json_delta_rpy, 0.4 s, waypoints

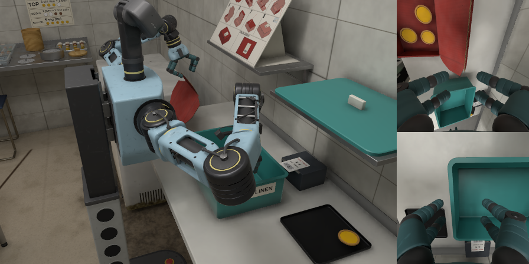R 309 -249 1034, 0 0 -100, 1 100 0, 67, tips 19 -41 131, 19 42 131, -19 42 131, -19 -42 131. L 319 304 1131, 31 -14 -94, 95 4 31, 41, tips 19 28 113, 19 -29 113, -19 -29 113, -19 28 113. Base. Camera -95 -987 1602, 29 82 -48, 94 -34 -1

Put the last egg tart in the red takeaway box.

{"right": {"position": {"x": 15.8, "y": -136.2, "z": -61.8}, "rotation": {"roll": 0.0, "pitch": -0.3, "yaw": -0.4}, "thumb": {"thumb_x": 0.0, "thumb_y": 0.0, "thumb_z": -0.1}, "index": {"index_x": 0.0, "index_y": 0.8, "index_z": -0.1}, "middle": {"middle_x": 0.0, "middle_y": 0.4, "middle_z": 0.0}, "ring": {"ring_x": 0.0, "ring_y": -0.2, "ring_z": -0.2}}, "left": {"position": {"x": -0.7, "y": -0.3, "z": 0.3}, "thumb": {"thumb_x": 0.0, "thumb_y": 0.0, "thumb_z": 0.1}, "index": {"index_x": 0.0, "index_y": 0.5, "index_z": -0.7}, "middle": {"middle_x": 0.0, "middle_y": 0.0, "middle_z": -0.1}, "ring": {"ring_x": 0.0, "ring_y": 0.2, "ring_z": 0.1}}}
